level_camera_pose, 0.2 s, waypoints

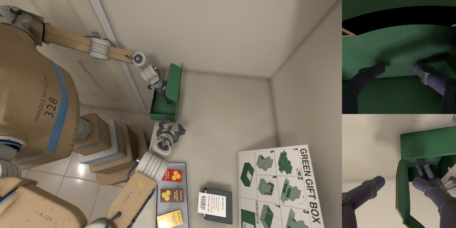R -15 676 254, 19 69 70, -95 -6 32, 39, tips 0 -28 146, 0 28 146. L -31 811 473, 43 90 -8, 19 0 98, 40, tips 0 29 146, 0 -28 147. Base. Camera 1670, -4 91 41, 100 4 0
R496669313519569570405494532039t500500500i500500500 L492703368543590492519500598040t500500500i500500500 B500500500

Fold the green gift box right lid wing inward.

R490671323525569568413486547040 L492705369542590493520499598042t500501501i500499502
